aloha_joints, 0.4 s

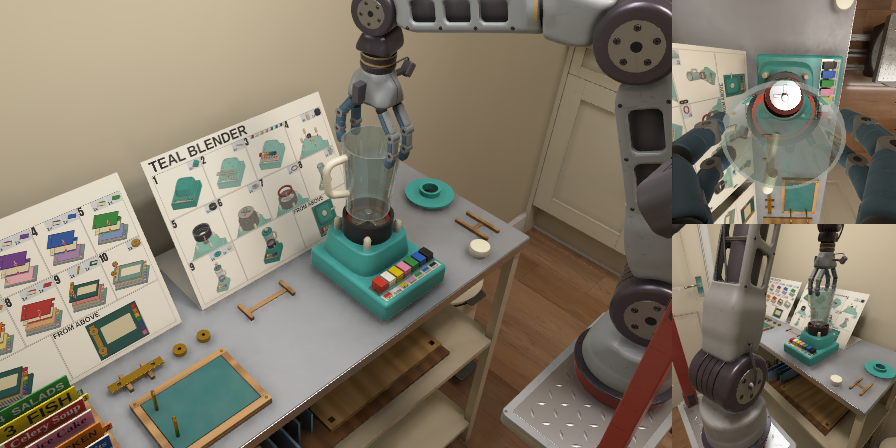R joints -16 15 88 0 77 -166, 812 146 298, 0 0 -100, -100 -4 0, 97, tips 18 -57 147, 18 56 147, -18 55 147, -18 -57 147. Torso joints 314. Base. Camera 139 881 924, 56 -54 -63, -68 -73 2
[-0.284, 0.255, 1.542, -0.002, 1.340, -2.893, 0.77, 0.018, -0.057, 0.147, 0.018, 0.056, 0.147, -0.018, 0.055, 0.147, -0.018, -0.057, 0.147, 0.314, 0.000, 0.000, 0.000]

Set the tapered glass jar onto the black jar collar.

[-0.279, 0.257, 1.551, 0.012, 1.338, -2.879, 0.65, 0.018, -0.044, 0.148, 0.018, 0.031, 0.147, -0.018, 0.030, 0.147, -0.018, -0.030, 0.147, 0.314, 0.000, 0.000, 0.000]
